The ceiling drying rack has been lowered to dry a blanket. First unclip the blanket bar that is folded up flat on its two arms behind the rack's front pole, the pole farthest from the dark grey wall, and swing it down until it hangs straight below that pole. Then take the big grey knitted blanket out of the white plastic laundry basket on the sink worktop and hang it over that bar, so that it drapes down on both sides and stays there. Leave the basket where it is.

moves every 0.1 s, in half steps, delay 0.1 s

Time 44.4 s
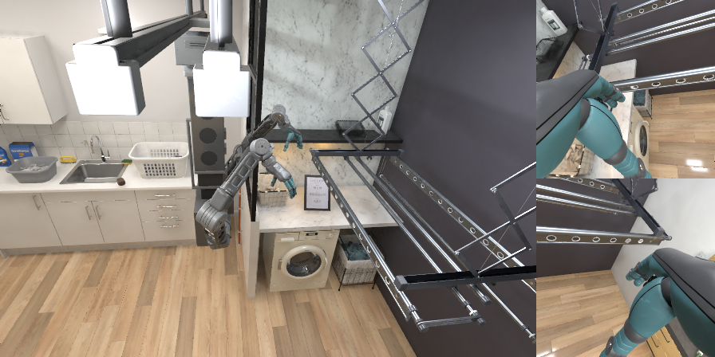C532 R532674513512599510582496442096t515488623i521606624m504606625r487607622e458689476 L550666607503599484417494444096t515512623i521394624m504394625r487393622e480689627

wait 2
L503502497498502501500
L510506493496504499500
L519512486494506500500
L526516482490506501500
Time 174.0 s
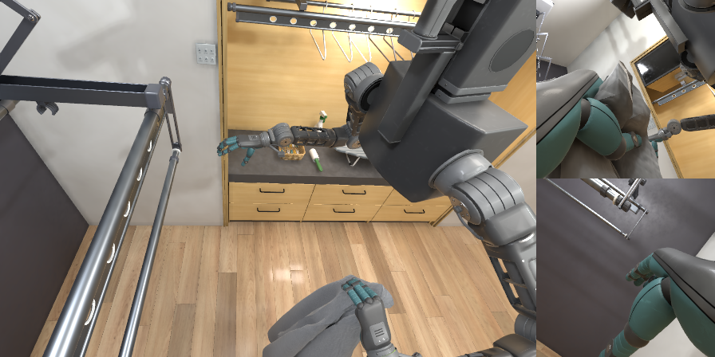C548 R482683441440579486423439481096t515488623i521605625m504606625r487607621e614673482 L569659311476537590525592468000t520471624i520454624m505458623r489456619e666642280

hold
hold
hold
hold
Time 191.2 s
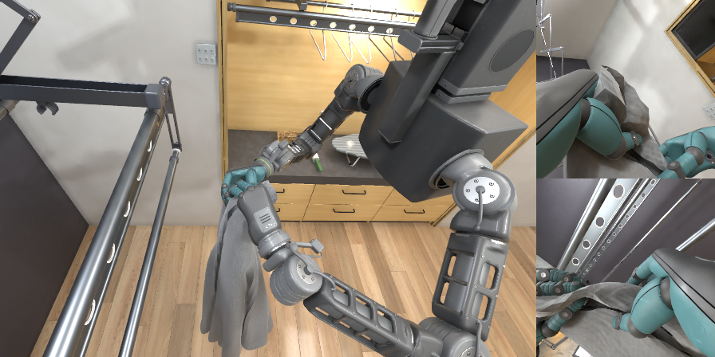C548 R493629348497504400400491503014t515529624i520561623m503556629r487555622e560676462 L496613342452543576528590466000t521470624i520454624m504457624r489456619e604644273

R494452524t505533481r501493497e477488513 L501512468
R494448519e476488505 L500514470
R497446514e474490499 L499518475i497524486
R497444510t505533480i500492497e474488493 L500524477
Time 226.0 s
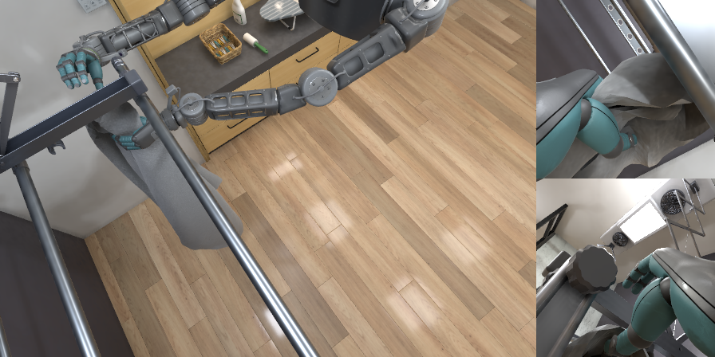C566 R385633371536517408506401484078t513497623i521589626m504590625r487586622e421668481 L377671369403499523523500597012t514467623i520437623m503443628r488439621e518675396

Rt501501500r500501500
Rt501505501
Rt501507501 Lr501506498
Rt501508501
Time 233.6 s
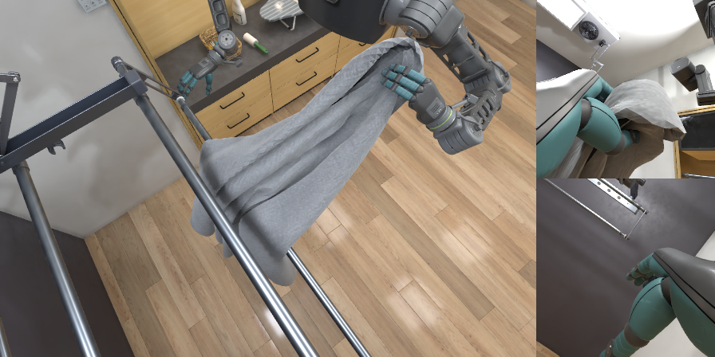C566 R410731443455579457443438445096t515488623i521606624m504606625r488607621e430669558 L557641374430501571534589532010t519465624i519438622m503444629r488447619e648699410

L515614507478506498500
L509614506476506498500
L502616502476506498500
L494616499474504497500
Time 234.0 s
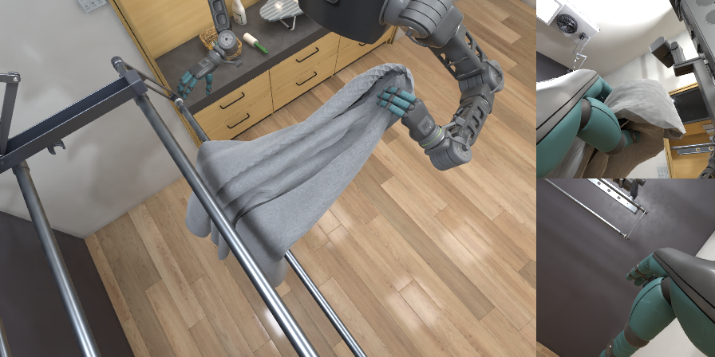C566 R410731443455579457443438445096t515488623i521606624m504606625r488607621e430669558 L560666376432514572534593514010t519465624i519438622m503444629r488447619e647702415

L486614498472504495500e482516487
L481614495473504493500
L477614494473504493500
L475614493472502495500
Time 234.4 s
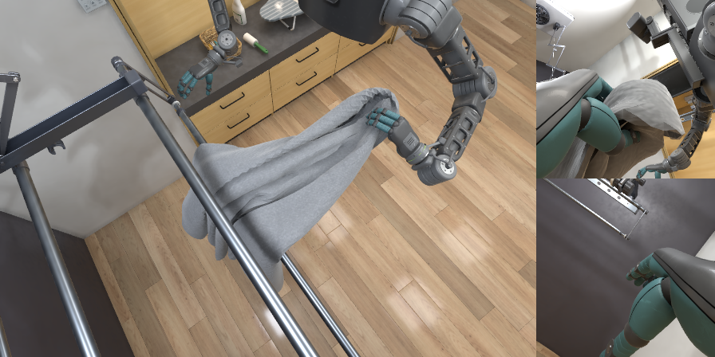C566 R410731443455579457443438445096t515488623i521606624m504606625r488607621e430669558 L557689376434528570535594495009t520465624i519438622m503444629r488448619e643706412

L474612495470502495500
L474612495471502493500e473518483
L478598496475502493500e476516488
L484576499483502495500
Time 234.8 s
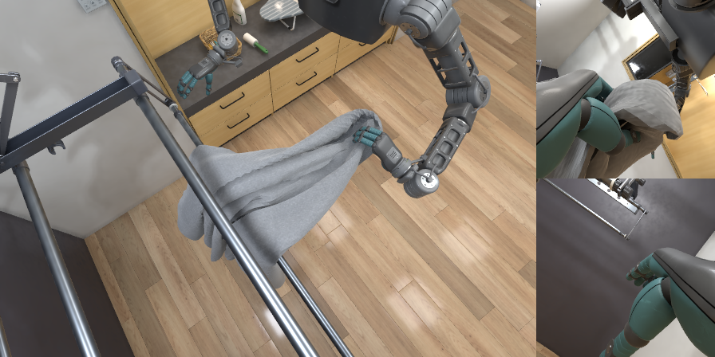C566 R410731443455579457443438445096t515488623i521606624m504606625r488607621e430669558 L551711374436543563536590475009t520465624i519438622m503444629r488448619e638709408

L494546501491500494500
L500524502
Lt501459476
hold
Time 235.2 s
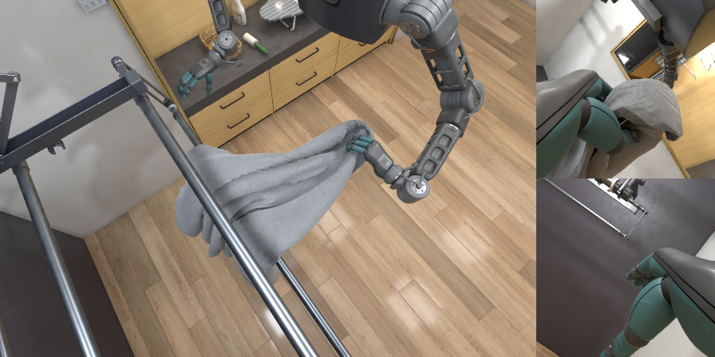C566 R410731443455579457443438445096t515488623i521606624m504606625r488607621e430669558 L548721373437549560537587467009t520465624i519438622m503444629r488448619e635711406

hold
hold
hold
R502504502
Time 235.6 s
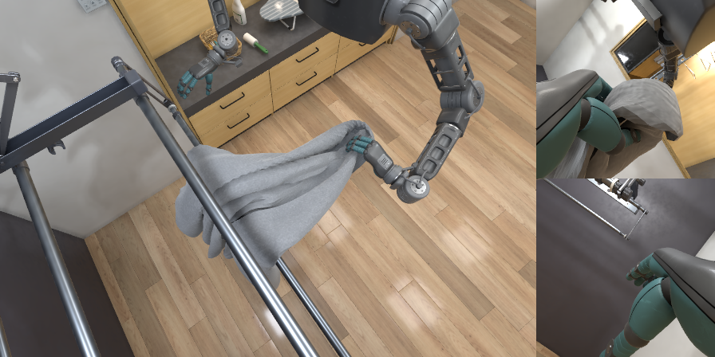C566 R410731443455579457443438445096t515488623i521606624m504606625r488607621e430669558 L548721373437550559537587467009t521465624i519438622m503444629r488448619e635711406

hold
hold
R502500500
hold
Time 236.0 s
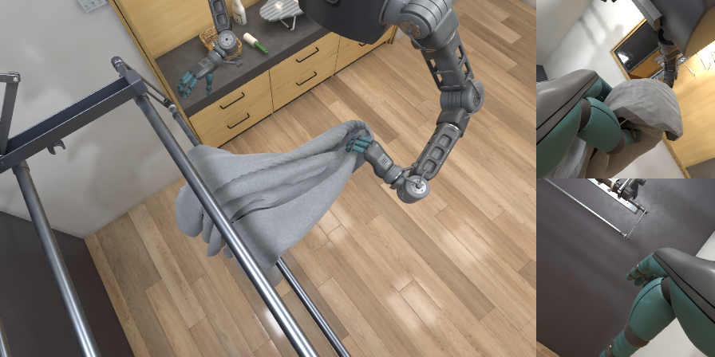C566 R410732443455579457443438445096t515488623i521606624m504606625r488607621e430669558 L548721373437550559538587467009t521465624i519438622m503444629r488448619e635711406

hold
hold
hold
hold
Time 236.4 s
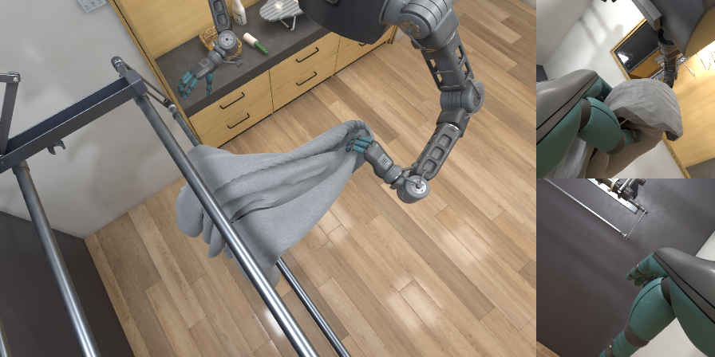C566 R410732443455579457443438445096t515488623i521606624m504606625r488607621e430669558 L548721373437550559538587467009t521465624i519438622m503444629r488448619e635711406

hold
hold
hold
hold
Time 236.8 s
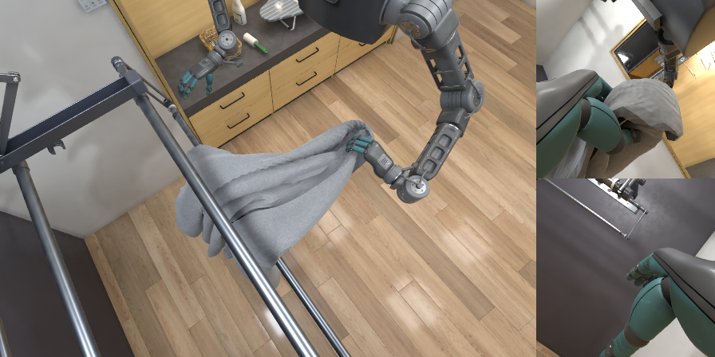C566 R410732443455579457443438445096t515488623i521606624m504606625r488607621e430669558 L548721373437550559538587467009t521465624i519438622m503444629r488448619e635711406

hold
hold
hold
hold
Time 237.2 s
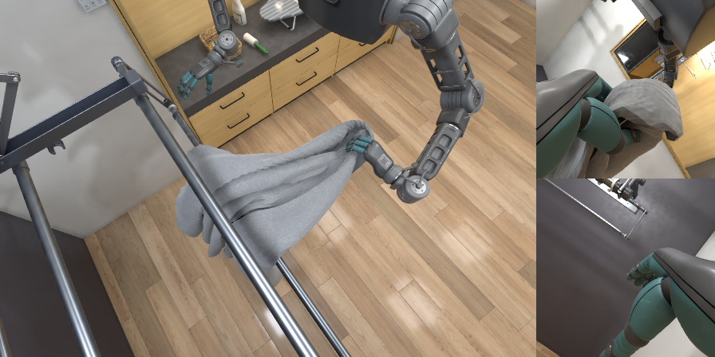C566 R410732443455579457443438445096t515488623i521606624m504606625r488607621e430669558 L548721373437550559538587467009t521465624i519438622m503444629r488448619e635711406

hold
hold
hold
hold
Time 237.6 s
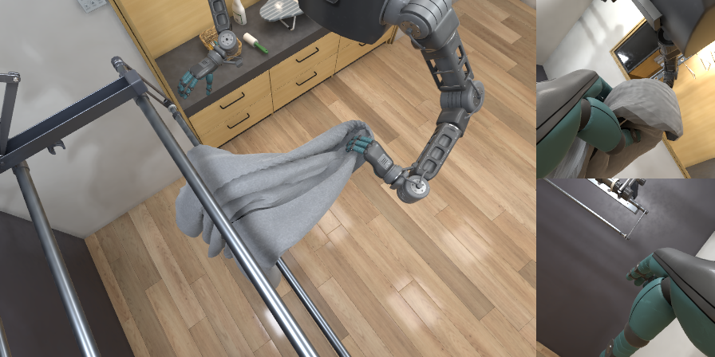C566 R410732443455579457443438445096t515488623i521606624m504606625r488607621e430669558 L548721373437550559538587467009t521465624i519438622m503444629r488448619e635711406

hold
hold
hold
hold
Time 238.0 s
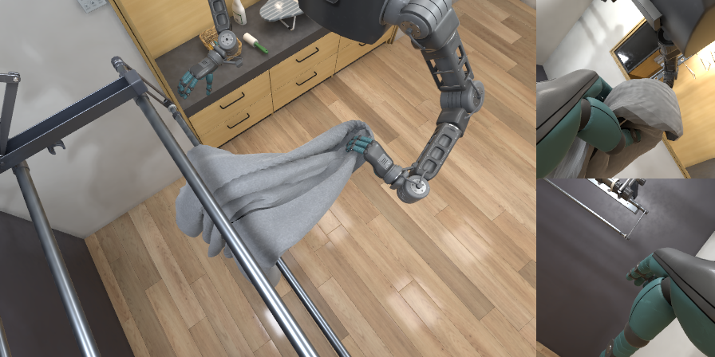C566 R410732443455579457443438445096t515488623i521606624m504606625r488607621e430669558 L548721373437550559538587467009t521465624i519438622m503444629r488448619e635711406

hold
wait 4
L494520499499498494500
L481534495497494491500
L466552486494490487500
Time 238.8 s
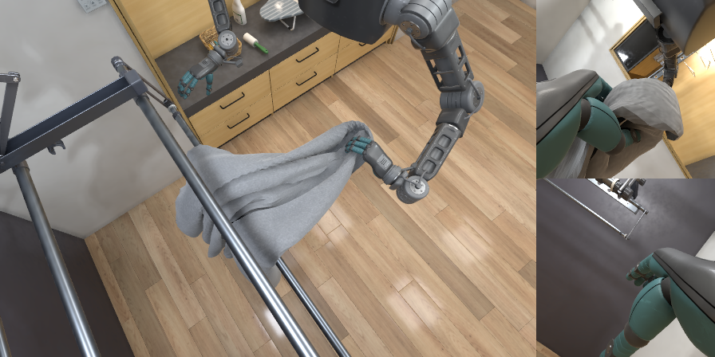C566 R410732443455579457443438445096t515488623i521606624m504606625r488607621e430669558 L547723372437552558539586466009t520465624i519438622m503444629r488448619e635711406

L454564482493486482500
L449570477489484482500
L449572479489484482500
L449572479489484480500e467516492
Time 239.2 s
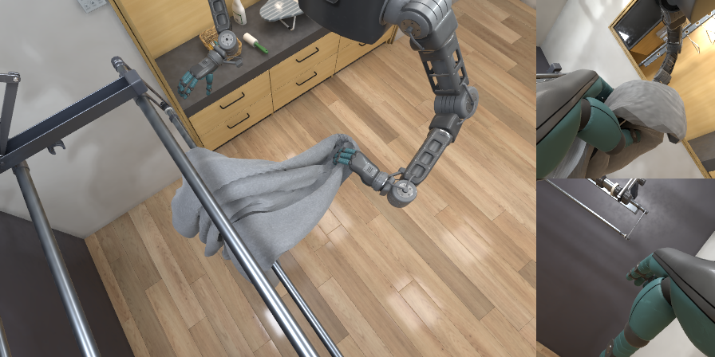C566 R410732443455579457443438445096t515488623i521606624m504606625r488607621e430669558 L537734367437561548549579464009t520465624i519438622m503444629r488448619e630713403

L447572478491484480500e465518494
L447570478491484482500e465516492
L449568479491484482500e470512488
L449566479493482482500e467512490
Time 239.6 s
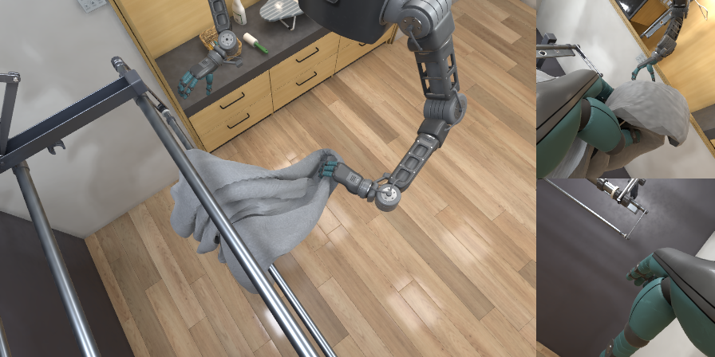C566 R410732443455579457443438445096t515488623i521606624m504606625r488607621e430669558 L526747361439570537561571464009t520465624i519438622m503444629r488448619e623716401

L447564478493482482500e467512492
L447562478493480482500e465512492
L447558478495480483500e463512491
L449556479497480483500e461510491
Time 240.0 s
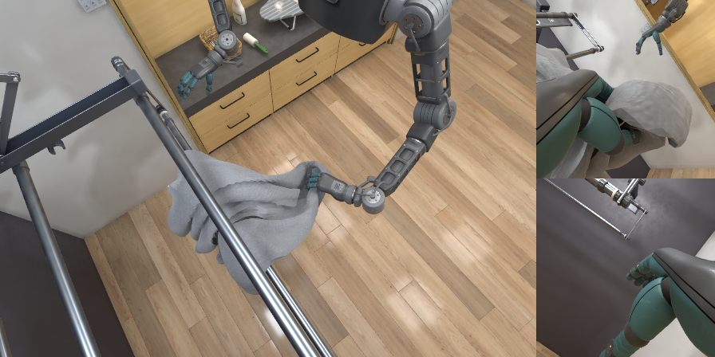C566 R410732443455579457443438445096t515488623i521606624m504606625r488607621e430669558 L515758355443578526571563468009t519465624i519438622m503444629r488448619e615719398

L447552478499482486500e459510491
L449550479499482486500e459510491
L449548481499482486500i501511497e459508493
L453544481498480487500e461506493
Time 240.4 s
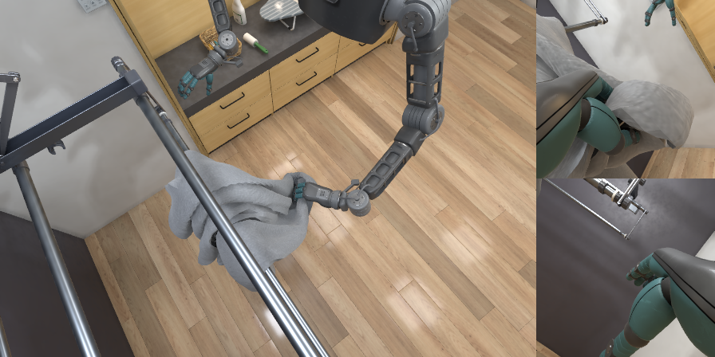C566 R410732443455579457443438445096t515488623i521606624m504606625r488607621e430669558 L504766349446582517579557476010t519465624i520438622m503444629r488448619e607721396

L453540481500482488500e459504493
L454538482500482488500e461506493
L454536482500484490500t503458476e459504491
L456532482499484492500e459502491
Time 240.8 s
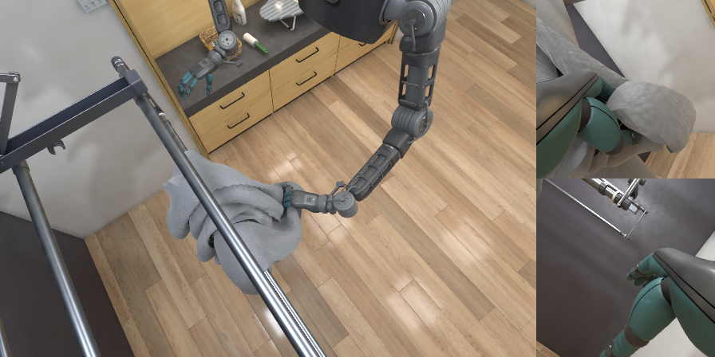C566 R410732443455579457443438445096t515488623i521606624m504606625r488607621e430669558 L493772344449586510584552484010t519465624i520438623m503444629r488448619e598722395

L459526480501484492500e457500490
L457522480501484492500e457500490
L457520480499484492500e457498490
L464516484499488494500e463498491
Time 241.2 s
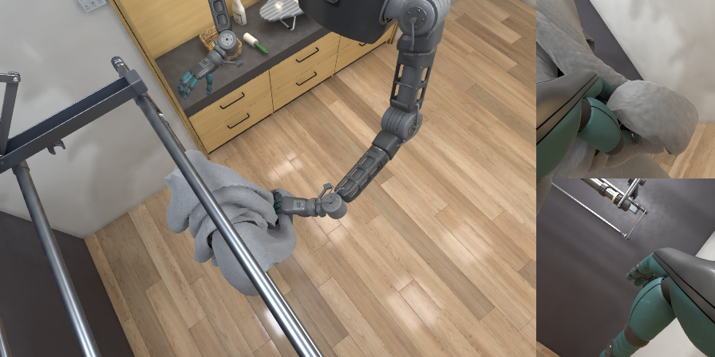C566 R410732443455579457443438445096t515488623i521606624m504606625r488607621e430669558 L484777339452588505587548493010t518466624i521438623m503444629r488448619e589722393

L474512487501490496500e473498491
L485518493501494496500e483498493
hold
hold
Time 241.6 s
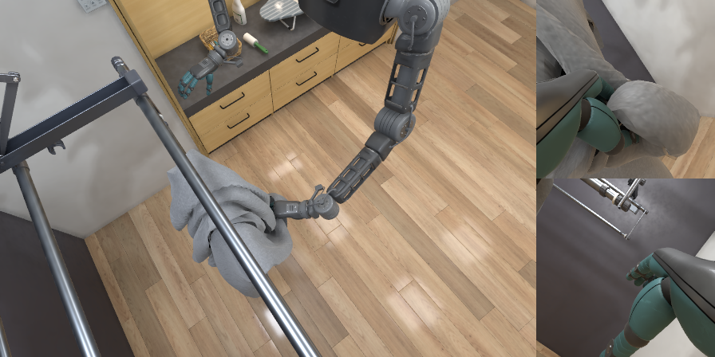C566 R410732443455579457443438445096t515488623i521606624m504606625r488607621e430669558 L480780337454589502588547497010t518465624i521438623m503444629r488448619e583721392

hold
hold
hold
L500502500
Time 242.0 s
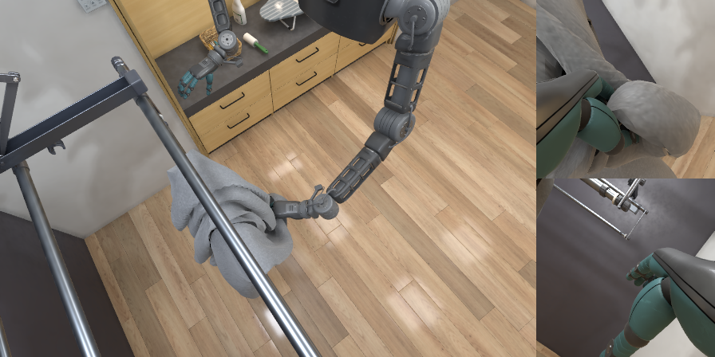C566 R410732443455579457443438445096t515488623i521606624m504606625r488607621e430669558 L480781337454589502589546497010t518465624i521438623m503444629r488448619e583721392

L502504502
hold
L502502500503498496500
hold
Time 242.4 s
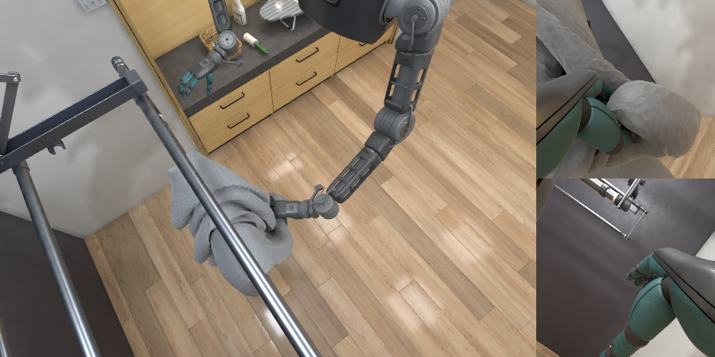C566 R410732443456579457443438445096t515488623i521606624m504606625r488607621e430669558 L480781337454589502589546497010t518465624i521438623m503444629r488448619e583721392

hold
hold
hold
L500500500
